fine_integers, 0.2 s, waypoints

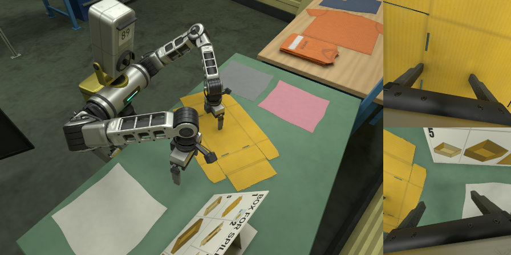R 506 -231 1013, 0 0 -100, 0 -100 0, 110. L 455 160 836, 6 8 -99, 78 -63 0, 110. Base. Camera 674 -552 1622, -28 59 -76, 89 45 2
50595,-23137,101340,-31406,-5,-8,11000,45480,15995,83591,-27900,-13379,-1444,10984,0,0,0

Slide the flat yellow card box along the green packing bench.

50648,-23107,101312,-31414,-4,-1,11000,43084,16449,82896,-28216,-12922,-1207,11000,-12,4,-1
